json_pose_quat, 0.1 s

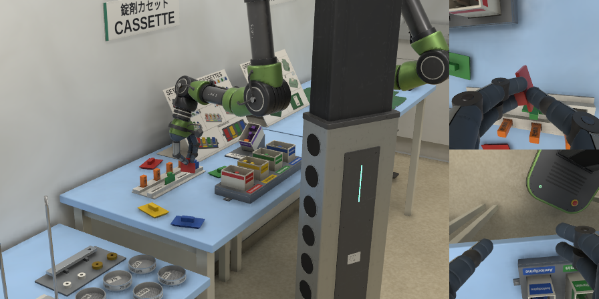R 222 -229 153, 0 1 -100, -49 87 1, 68, tips 0 -43 145, 12 42 147, -12 42 147. L 328 300 122, 9 -22 -97, -35 91 -24, 2, tips 0 11 145, 12 -5 145, -12 -12 147. Base. Camera -1414 1069 860, 83 -43 -35, -46 -89 0
{"right": {"position": [0.222, -0.229, 0.153], "rotation": [0.000, 0.253, -0.967, -0.005], "gripper": 0.068, "thumb": [0.000, -0.043, 0.145], "index": [0.012, 0.042, 0.147], "middle": [-0.012, 0.042, 0.147]}, "left": {"position": [0.328, 0.300, 0.122], "rotation": [0.025, -0.182, 0.976, -0.119], "gripper": 0.002, "thumb": [0.000, 0.011, 0.145], "index": [0.012, -0.005, 0.145], "middle": [-0.012, -0.012, 0.147]}, "base": [0.000, 0.000, 0.000]}

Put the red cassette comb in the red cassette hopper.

{"left": {"position": [0.317, 0.273, 0.130], "rotation": [0.001, 0.012, 0.993, -0.121], "gripper": 0.000, "thumb": [0.000, 0.006, 0.143], "index": [0.012, -0.004, 0.146], "middle": [-0.012, -0.006, 0.145]}}
